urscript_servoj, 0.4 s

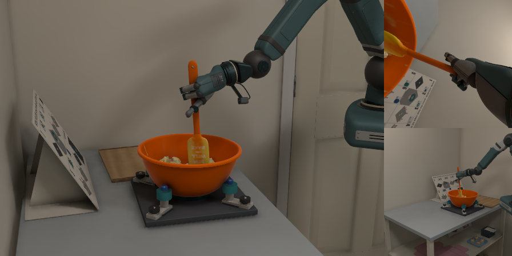R joints -43 24 115 -36 -75, 559 425 308, 94 8 -33, -6 100 7, 0, tips 65 96 79, 22 46 56, 5 45 54. Torso joints 712. Base. Camera 30 1611 606, 36 -89 -28, -93 -38 0
servoj([-0.7488, 0.4218, 2.0110, -0.6356, -1.3020])
rq_move(255)
set_thumb([0.065, 0.096, 0.079])
set_index([0.022, 0.046, 0.056])
set_middle([0.005, 0.045, 0.054])
set_torso([0.712])
set_base([0.000, 0.000, 0.0000])

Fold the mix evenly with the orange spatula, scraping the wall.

servoj([-0.8326, 0.4541, 1.9318, -0.5621, -1.3759])
set_thumb([0.065, 0.095, 0.080])
set_index([0.023, 0.049, 0.055])
set_middle([0.005, 0.047, 0.052])
set_base([0.000, 0.000, -0.0001])
